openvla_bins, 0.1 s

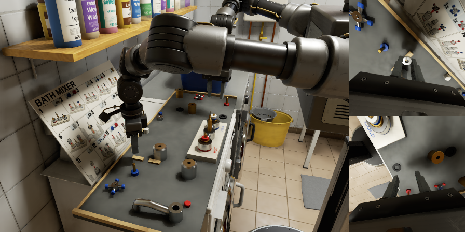R 177 -90 1120, 1 89 46, -90 -19 39, 44. L -130 103 859, 0 88 47, -21 -46 86, 22. Base. Camera 1407, -1 -88 -47

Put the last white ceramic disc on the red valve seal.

136 122 143 129 132 130 104 144 121 128 128 128 128 34 128 128 128
